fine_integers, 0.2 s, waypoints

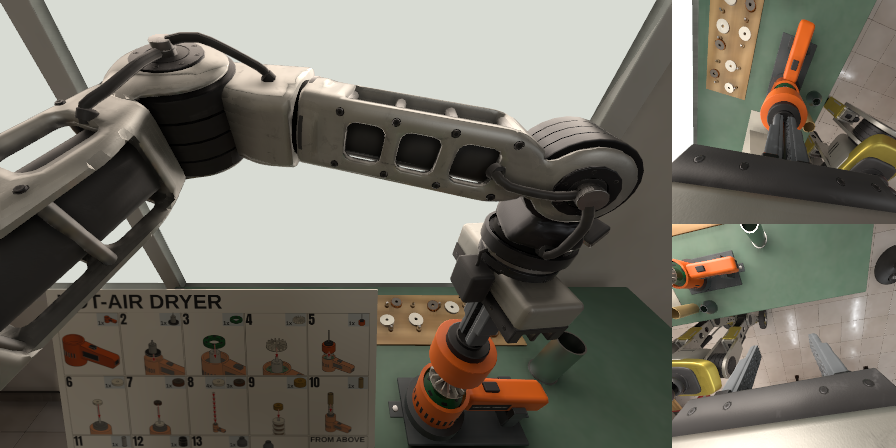R 221 -411 1132, 0 1 -100, 21 -98 -1, 67. L 329 -119 1063, 0 0 -100, -97 -24 0, 5. Base. Head 9 37. Camera 126 14 1358, 79 13 -61, 16 -99 0
22077,-41104,113182,-31167,-3365,59,6723,32895,-11921,106303,-24765,19288,16,539,0,0,0,1629,6507

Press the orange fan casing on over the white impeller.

22065,-41096,113207,-31164,-3362,53,6723,32749,-12022,105250,-24803,19322,-146,0,-10,4,-1,1630,6501
